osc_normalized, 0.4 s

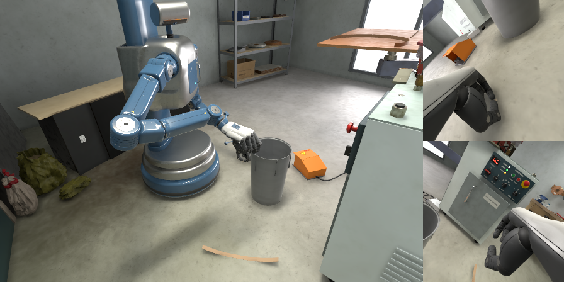R 575 -424 532, 32 -11 -94, 89 -30 34, 11, tips 24 44 155, 25 90 156, 9 62 105, -14 57 94, -30 55 84. L 479 249 -5, 0 -1 -100, -95 32 0, 0, tips 25 -54 153, 26 -80 154, 9 -64 89, -14 -61 79, -32 -59 72. Camera 634 -1420 1204, -21 83 -51, 97 22 -5

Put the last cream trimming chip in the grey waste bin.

[0.002, 0.002, -0.001, 0.000, 0.000, 0.000, 0.85, 0.000, 0.000, 0.000, 0.000, 0.000, 0.000, 0.000, 0.000, 0.000, 0.000, 0.000, 0.000, 0.000, 0.000, 0.000, 0.001, 0.000, 0.052, 0.000, 0.000, 0.000, 1.00, -0.002, -0.008, -0.003, 0.006, 0.009, -0.001, 0.000, 0.000, 0.000, 0.000, 0.000, 0.000, 0.000, 0.000, 0.000]
